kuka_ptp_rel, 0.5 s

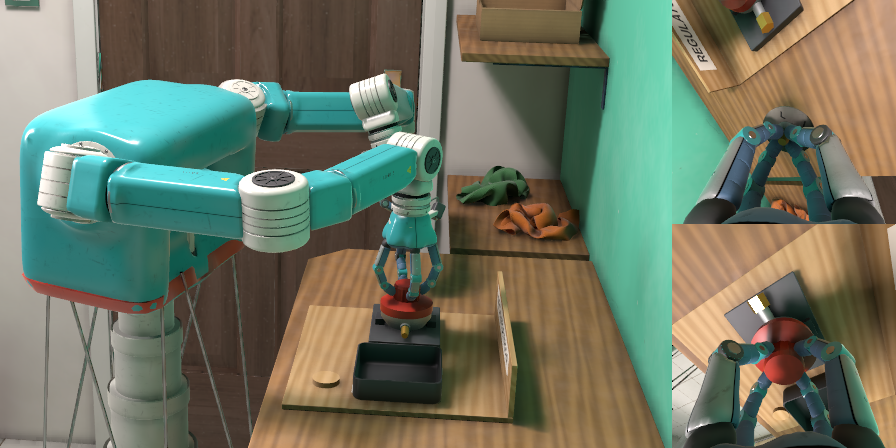R joints 91 24 -68 79 89 -95 131, 482 -20 921, 0 -1 -100, 51 -86 1, 34, tips 0 -24 121, 24 0 122, 0 24 122, -24 0 121. L joints 70 58 -44 130 -105 98 -69, 425 187 974, 39 -9 -92, -81 -52 -29, 8, tips 0 10 123, 10 0 123, 0 -11 123, -11 0 123. Torso joints 374. Base. Camera 917 -1577 1560, -32 89 -32, 94 34 2

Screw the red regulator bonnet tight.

R: PTP_REL {A1 0.91, A2 0.40, A3 0.76, A4 0.01, A5 0.76, A6 -1.02, A7 -1.20}
R: GRIP(42.4)
R: SET_thumb({thumb_x 0.0, thumb_y -27.6, thumb_z 12.6})
R: SET_index({index_x 37.4, index_y 0.5, index_z 21.6})
R: SET_middle({middle_x 0.0, middle_y 37.2, middle_z 20.7})
R: SET_ring({ring_x -36.3, ring_y 1.0, ring_z 20.0})
L: PTP_REL {A1 1.05, A2 -1.33, A3 -0.44, A4 -1.05, A5 0.11, A6 0.20, A7 -0.56}
L: GRIP(0.0)
